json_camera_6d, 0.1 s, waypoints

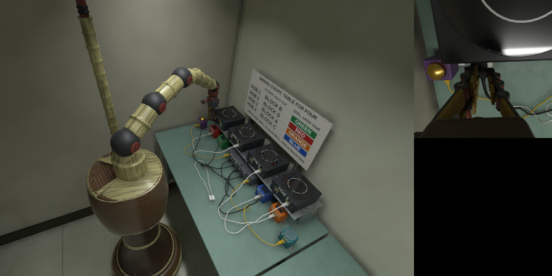R 36 -158 1705, -4 74 67, 44 61 -66, 15. Base. Camera 1164, 7 -75 -65
{"arm": {"position": [0.036, -0.158, 1.705], "rotation": [0.898, -0.267, 0.349, 0.438, 0.613, -0.658], "gripper": 0.015}, "base": [0.000, 0.000, 0.000]}

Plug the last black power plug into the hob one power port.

{"arm": {"position": [0.042, -0.160, 1.707], "rotation": [0.899, -0.280, 0.335, 0.436, 0.612, -0.660], "gripper": 0.000}, "base": [0.000, -0.001, 0.000]}
